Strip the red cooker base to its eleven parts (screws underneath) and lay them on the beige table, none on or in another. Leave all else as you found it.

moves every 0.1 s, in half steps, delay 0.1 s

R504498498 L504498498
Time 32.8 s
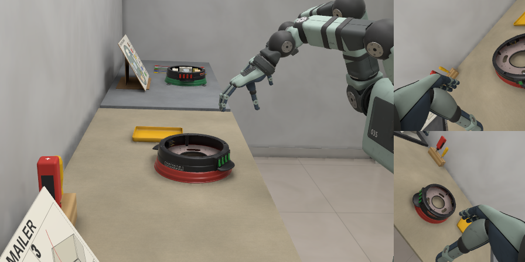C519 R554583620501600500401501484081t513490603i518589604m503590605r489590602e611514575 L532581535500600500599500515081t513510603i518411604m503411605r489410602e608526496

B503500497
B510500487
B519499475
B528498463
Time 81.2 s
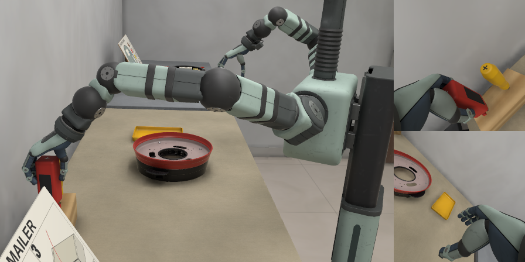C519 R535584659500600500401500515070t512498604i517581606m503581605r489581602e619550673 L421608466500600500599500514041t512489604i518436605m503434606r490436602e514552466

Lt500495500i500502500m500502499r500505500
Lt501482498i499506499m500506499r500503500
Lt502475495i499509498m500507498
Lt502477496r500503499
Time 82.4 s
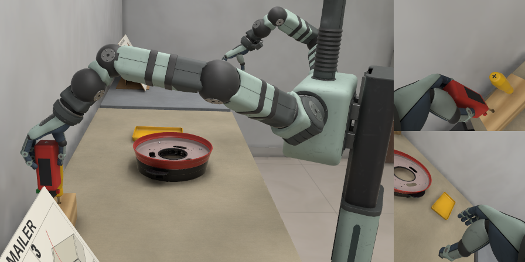C519 R535584659500600500401500515070t512498604i517581606m503581605r489581602e619550673 L421594466500600500599500514038t513487605i518439605m503436605r489440602e513547471

L522408514t501470492i499516496
L548442535
L569474556500502500500
L567488572500510500500e537500456
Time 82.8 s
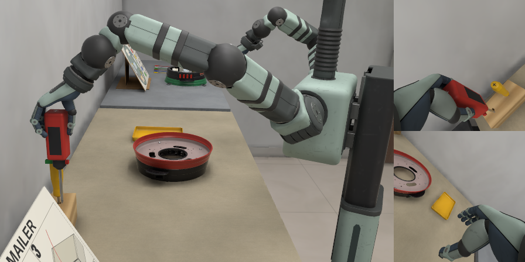C519 R535584659500600500401500515070t512498604i517581606m503581605r489581602e619550673 L428581472500600500599500514037t513487605i518439605m503436605r489441602e517541472

L554492585500518500500
L539496597499522498500
L530496601499524498500
L530494601500526500500
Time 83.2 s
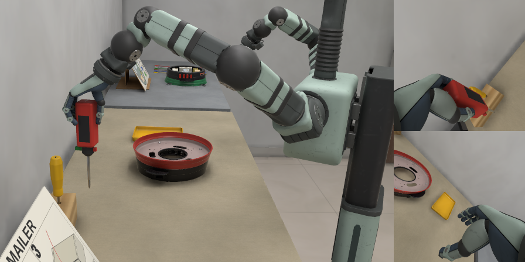C519 R535584659500600500401500515070t512498604i517581606m503581605r489581602e619550673 L438580491500600500600500500037t513487605i518439605m503436605r489441602e523540465

L532492600500526500500
L533492597500526500500
L531494598502526499500
L529494599502526499500
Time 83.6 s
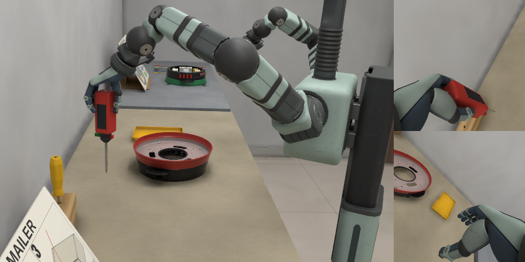C519 R535584659500600500401500515070t512498604i517581606m503581605r489581602e619550673 L445580513500600499598500480037t513487605i518439605m503436605r489441602e522537469

L529494599500526500500e485490534
L531494598500526500500
L531492598502526499500
L530492596500526500500
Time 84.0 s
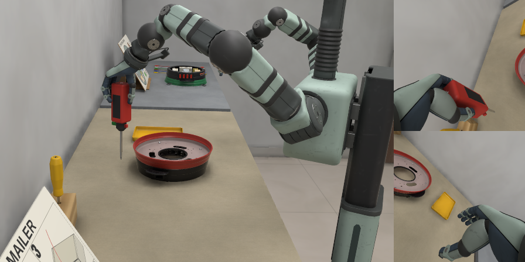C519 R535584659500600500401500515070t512498604i517581606m503581605r489581602e619550673 L451579535500600500592500461037t513487605i518439605m503436605r489441602e519534476

L530494596500526500500
L530494596503526501500t500470491
L529498595503524501500
L529508584500518500500
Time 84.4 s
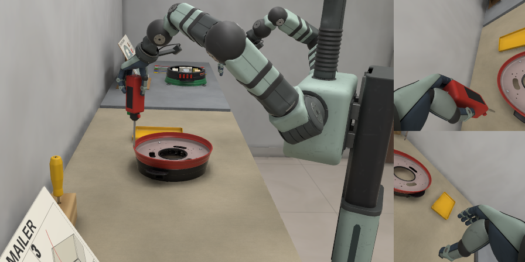C519 R535584659500600500401500515070t512498604i517581606m503581605r489581602e619550673 L458578560500600500582500442037t512487604i518439605m503436605r489441602e517530489

L525520572500512500500
L524528560e480508538
L520530548
L516526534
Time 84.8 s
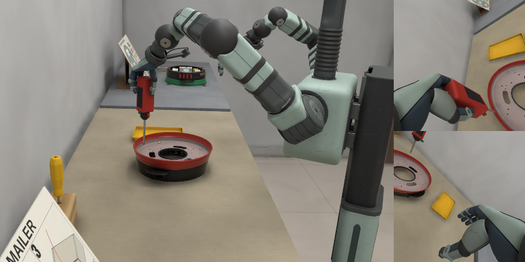C519 R535584659500600500401500515070t512498604i517581606m503581605r489581602e619550673 L463584574500600500578500438037t512487604i518438605m503436605r489440602e513531498

L511516523
L507506510
L504500500500502500500
hold
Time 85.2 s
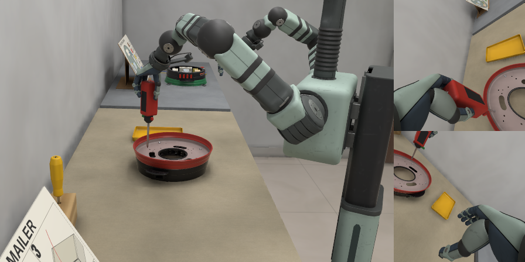C519 R535584659500600500401500515070t512498604i517581606m503581605r489581602e619550673 L464587578500600500578500438037t512487604i518438605m503436605r489440602e513531500

L500496496
hold
hold
hold
hold
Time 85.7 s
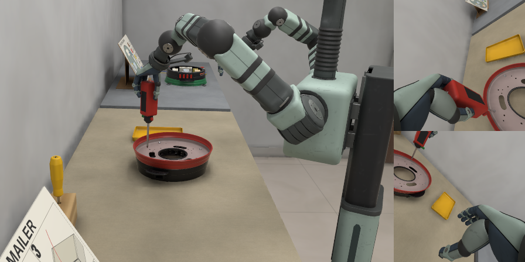C519 R535584659500600500401500515070t512498604i517581606m503581605r489581602e619550673 L464587577500600500578500437037t512487604i518438605m503436605r489440602e513531500

hold
L502496495
hold
L502496495
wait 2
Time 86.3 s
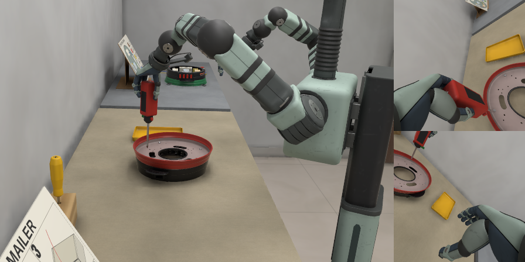C519 R535584659500600500401500515070t512498604i517581606m503581605r489581602e619550673 L464587577500600500578500437037t512487604i518438605m503436605r489440602e513531500

L495504498
L487510500
L487508500
L490504498
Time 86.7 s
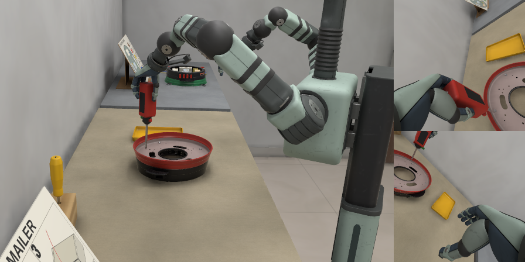C519 R535584659500600500401500515070t512498604i517581606m503581605r489581602e619550673 L463589577500600500578500437037t512487604i518438605m503436605r489440602e512532500

hold
L501498497
hold
hold
hold
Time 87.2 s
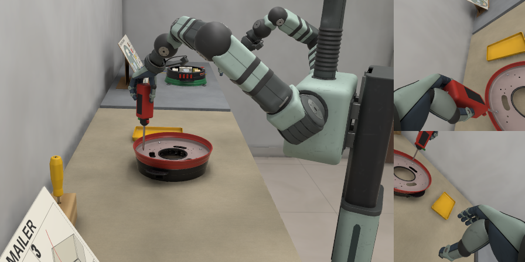C519 R535584659500600500401500515070t512498604i517581606m503581605r489581602e619550673 L461589577500600500578500437037t512487604i518438605m503436605r489440602e511533501

L500508500
L496518502
L496518502
L498514501
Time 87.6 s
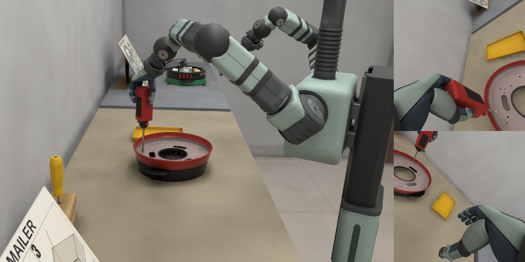C519 R535584659500600500401500515070t512498604i517581606m503581605r489581602e619550673 L460592578500600500578500437037t512487604i518438605m503436605r489440602e510534501

L502516499
L503520496
L501520497
L501518497
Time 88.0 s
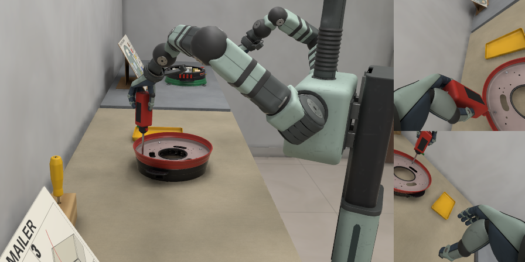C519 R535584659500600500401500515070t512498604i517581606m503581605r489581602e619550673 L460597578500600500578500437037t512487604i518439605m503436605r489440602e509535502

hold
hold
hold
L499514494
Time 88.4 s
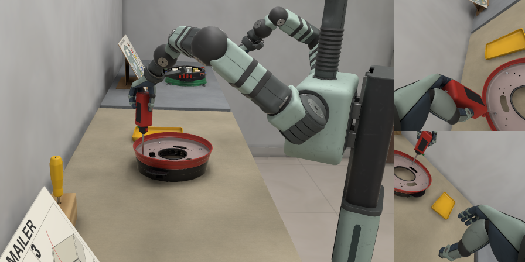C519 R536584659500600500401500515070t512498604i517581606m503581605r489581602e619550673 L460597579499600501578501437037t510487604i518439605m503436605r489440602e509536502

Lt505471492m500512497r501503500
hold
hold
hold
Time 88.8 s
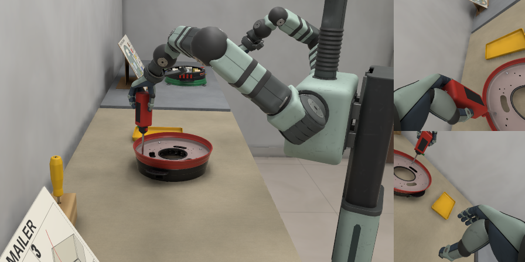C519 R536584659500600500401500515070t512498604i517581606m503581605r489581602e619550673 L460597579499600501578501437037t511487604i518439605m503436605r490440602e509536502

hold
hold
hold
L501514493
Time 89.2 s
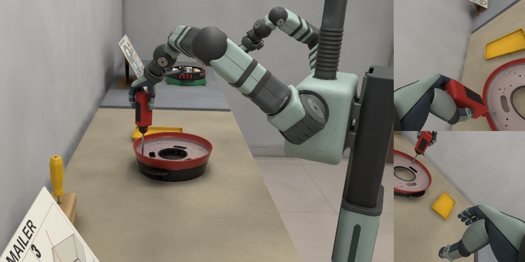C519 R536584659500600500401500515070t512498604i517581606m503581605r489581602e619550673 L460597579499600501578501437037t511487604i518439605m503436605r490440602e509536502

hold
hold
hold
hold
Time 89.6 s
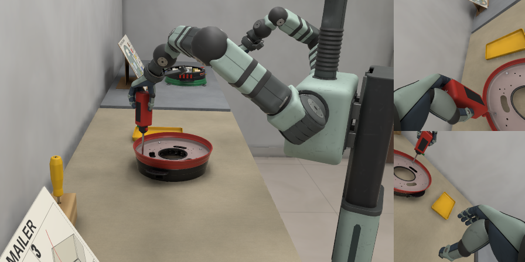C519 R536584659500600500401500515070t512498604i517581606m503581605r489581602e619550673 L460597579499600501578501437037t511487604i518438605m503436605r490440602e509536502

hold
Lt505471492
L501514493
hold
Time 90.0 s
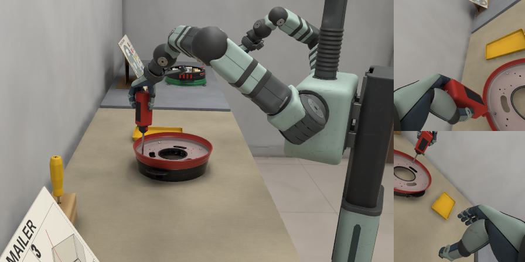C519 R536584659500600500401500515070t512498604i517581606m503581605r489581602e619550673 L460597579499600501578501437037t512487604i518438605m503436605r490441602e509536502

hold
hold
hold
Lt501471492i500517495m500510498r500502500
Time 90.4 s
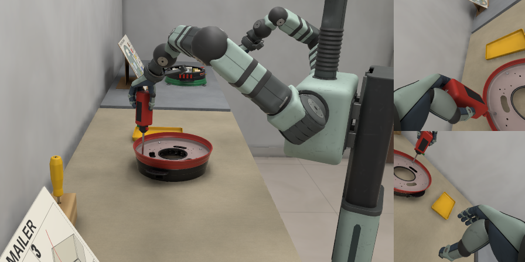C519 R536584659500600500401500515070t512498604i517581606m503581605r489581602e619550673 L460596579499600501578501437037t514487604i518438605m503436605r490441602e509536502

hold
hold
L499514494
hold
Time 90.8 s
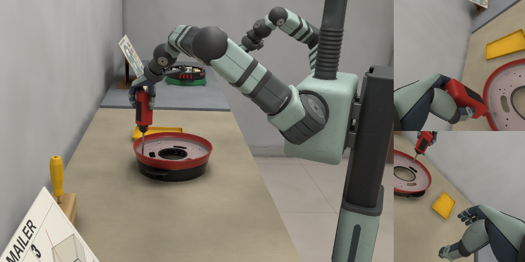C519 R536584659500600500401500515070t512498604i517581606m503581605r489581602e619550673 L460596579499600501578501437037t514487604i519439605m503436605r489442602e509536502

Lt500471492r501503500
L501516493
hold
hold
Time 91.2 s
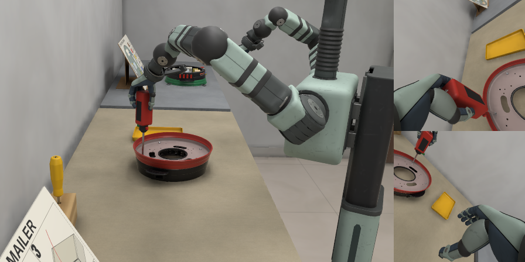C519 R536584659500600500401500515070t512498604i517581606m503581605r489581602e619550673 L460596579499600501578501437037t513487604i519439605m503436605r490442603e509535502

hold
hold
hold
hold
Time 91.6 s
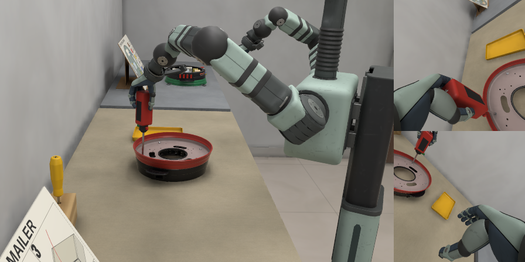C519 R536584659500600500401500515070t512498604i517581606m503581605r489581602e619550673 L460596579499600501578501437037t513487604i519439605m503436605r490442603e509535502

hold
hold
hold
hold
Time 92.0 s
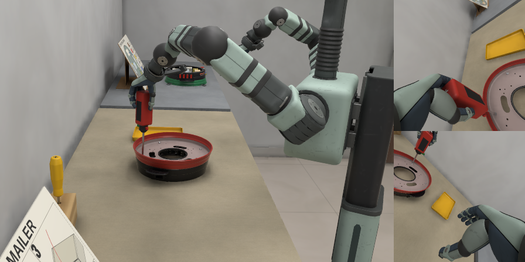C519 R536584659500600500401500515070t512498604i517581606m503581605r489581602e619550673 L460596579499600501578501437037t513487604i519439605m503436605r490442603e509535502

hold
hold
hold
Lr501504499
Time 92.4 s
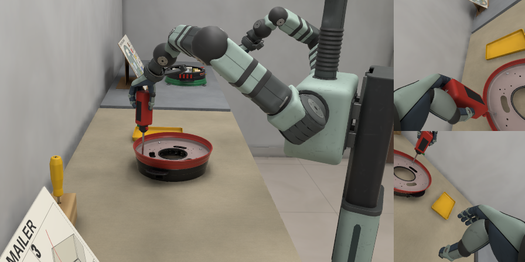C519 R536584659500600500401500515070t512498604i517581606m503581605r489581602e619550673 L460596579499600501578501437037t513487604i519439605m503436605r490442603e509535502

hold
hold
hold
hold
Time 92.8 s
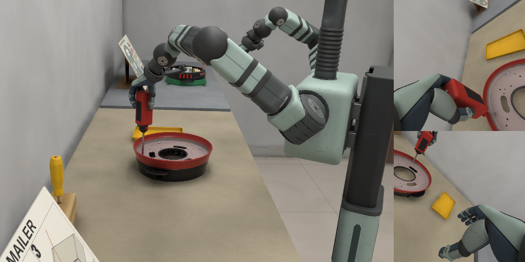C519 R536584659500600500401500515070t512498604i517581606m503581605r489581602e619550673 L460596579499600501578501437037t513487604i519439605m503436605r490442603e509535502

hold
hold
hold
hold
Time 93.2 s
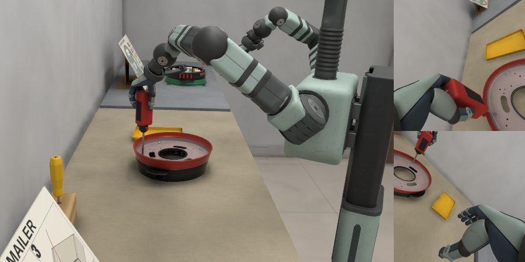C519 R536584659500600500401500515070t512498604i517581606m503581605r489581602e619550673 L460596579499600501578501437037t513487604i519439605m503436605r490442603e509535502

hold
hold
hold
hold
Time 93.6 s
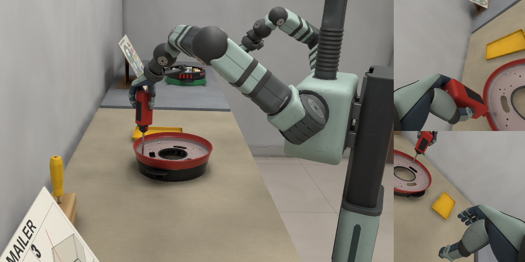C519 R536584659500600500401500515070t512498604i517581606m503581605r489581602e619550673 L460596579499600501578501437037t513487604i519439605m503436605r490442603e509535502

hold
hold
hold
hold
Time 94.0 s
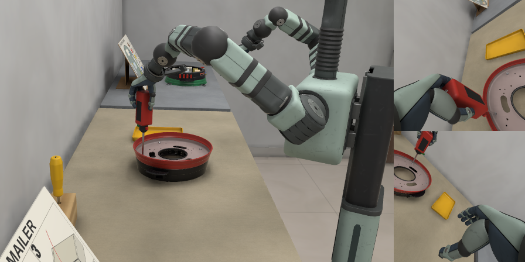C519 R536584659500600500401500515070t512498604i517581606m503581605r489581602e619550673 L460596579499600501578501437037t513487604i519439605m503436605r490442603e509535502

hold
hold
hold
hold
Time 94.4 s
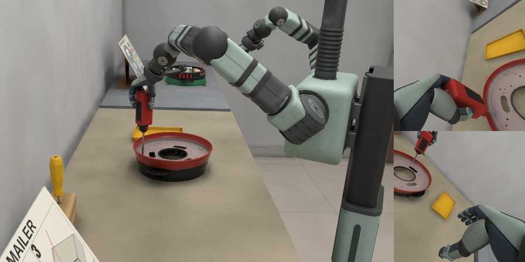C519 R536584659500600500401500515070t512498604i517581606m503581605r489581602e619550673 L460596579499600501578501437037t513487604i519439605m503436605r490442603e509535502

hold
hold
Lt500471492
hold
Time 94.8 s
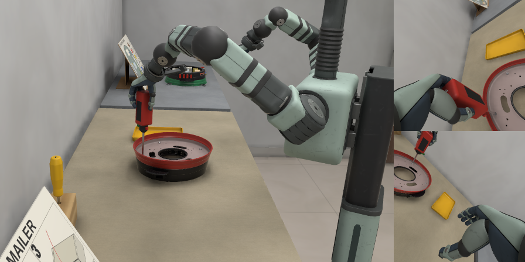C519 R536584659500600500401500515070t512498604i517581606m503581605r489581602e619550673 L460596579499600501578501437037t513487604i519439605m503436605r490442603e509535502

hold
hold
hold
hold
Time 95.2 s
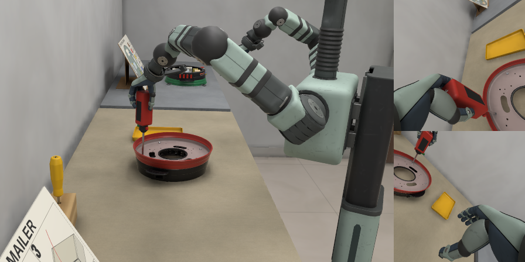C519 R536584659500600500401500515070t512498604i517581606m503581605r489581602e619550673 L460596579499600501578501437037t513487604i519439605m503436605r490442603e509535502

hold
hold
hold
hold
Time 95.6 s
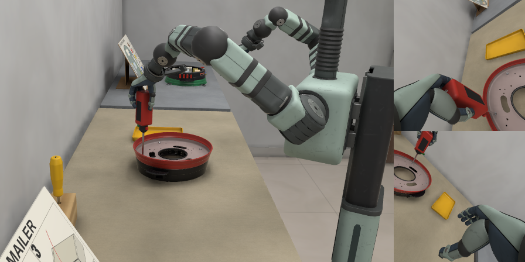C519 R536584659500600500401500515070t512498604i517581606m503581605r489581602e619550673 L460596579499600501578501437037t513487604i519439605m503436605r490442603e509535502

L501494493
L503474496
L508462523
L520462548
